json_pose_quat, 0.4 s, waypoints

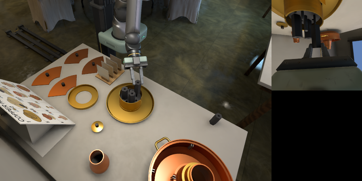R 410 -365 869, 61 -61 -50, 71 71 0, 29. Base. Camera 660 -803 1456, -31 53 -79, 82 57 6
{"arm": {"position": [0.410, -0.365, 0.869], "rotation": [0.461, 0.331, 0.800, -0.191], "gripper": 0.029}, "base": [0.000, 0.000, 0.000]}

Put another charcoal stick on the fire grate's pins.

{"arm": {"position": [0.410, -0.365, 0.855], "rotation": [0.458, 0.332, 0.802, -0.190], "gripper": 0.019}}
